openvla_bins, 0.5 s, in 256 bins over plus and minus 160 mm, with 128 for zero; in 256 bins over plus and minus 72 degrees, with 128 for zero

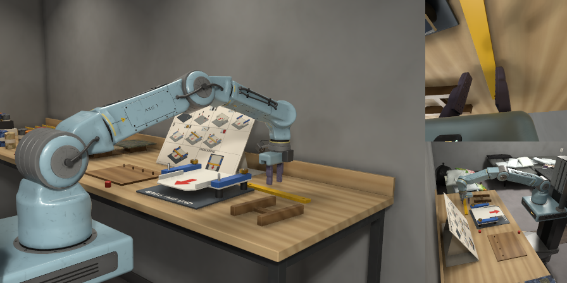R 205 115 1382, -1 99 16, 70 -11 71, 40. Base. Camera 379, 1 -99 -16

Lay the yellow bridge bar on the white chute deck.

130 135 129 128 133 129 142 128 128 128
